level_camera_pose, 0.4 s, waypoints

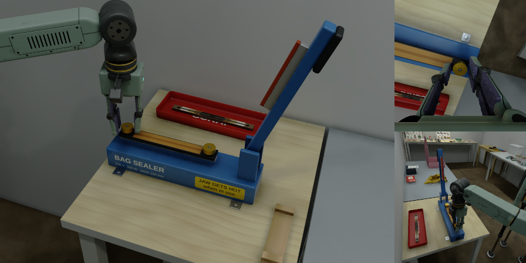R -140 631 794, 0 100 0, -100 0 6, 35. Base. Camera 736, 2 63 77, 100 -3 0
R465658449500600500400500506035 B500500500

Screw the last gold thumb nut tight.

R465658449500600500433500426035
